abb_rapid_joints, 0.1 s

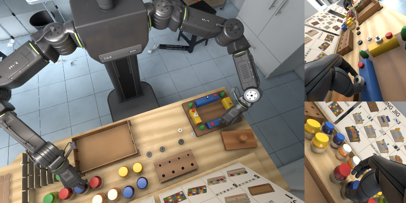R joints 79 69 -102 98 66 -33 26, 540 -329 74, 0 1 -100, 96 28 1, 34, tips 12 16 104, 20 62 105, 5 63 105, -9 34 56, -18 33 50. L joints 70 64 -94 67 133 -56 -87, 513 398 41, 1 0 -100, -38 93 -1, 7, tips 13 -25 104, 13 -52 106, 6 -38 52, -9 -36 47, -18 -35 42. Torso joints 676. Base. Camera 658 -36 845, -42 14 -90, 34 94 -1
T_ROB_R: MoveAbsJ [78.9,68.9,-102.4,98.5,65.9,-32.7,26.1], vmax, fine, tool0;
T_ROB_R: g_MoveTo 34.2;
T_ROB_R: Set_thumb [12.4,15.7,104.4];
T_ROB_R: Set_index [19.5,62.2,105.3];
T_ROB_R: Set_middle [5.4,62.7,104.9];
T_ROB_R: Set_ring [-8.6,33.9,55.5];
T_ROB_R: Set_little [-18.3,32.8,50.1];
T_ROB_L: MoveAbsJ [69.6,64.4,-94.4,66.6,132.5,-55.8,-86.8], vmax, fine, tool0;
T_ROB_L: g_MoveTo 7.4;
T_ROB_L: Set_thumb [12.9,-24.9,104.4];
T_ROB_L: Set_index [12.9,-51.7,105.6];
T_ROB_L: Set_middle [5.7,-38.0,52.4];
T_ROB_L: Set_ring [-8.7,-35.6,47.1];
T_ROB_L: Set_little [-18.4,-35.2,42.3];
Set_torso [675.6];
Set_base [0.0,0.0,0.0];

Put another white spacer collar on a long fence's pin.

T_ROB_R: g_MoveTo 34.7;
T_ROB_R: Set_thumb [12.5,15.7,104.4];
T_ROB_R: Set_index [19.5,62.0,105.3];
T_ROB_R: Set_middle [5.4,62.0,104.9];
T_ROB_R: Set_ring [-8.7,34.0,55.1];
T_ROB_R: Set_little [-18.1,32.7,50.1];
T_ROB_L: MoveAbsJ [68.7,63.9,-94.1,66.0,132.8,-55.3,-87.5], vmax, fine, tool0;
T_ROB_L: g_MoveTo 0.0;
T_ROB_L: Set_thumb [13.5,-38.5,100.7];
T_ROB_L: Set_index [14.8,-38.9,101.8];
T_ROB_L: Set_middle [5.7,-38.0,52.3];
T_ROB_L: Set_ring [-8.8,-35.8,47.0];
T_ROB_L: Set_little [-18.0,-35.2,42.2];
Set_base [0.0,0.1,0.0];
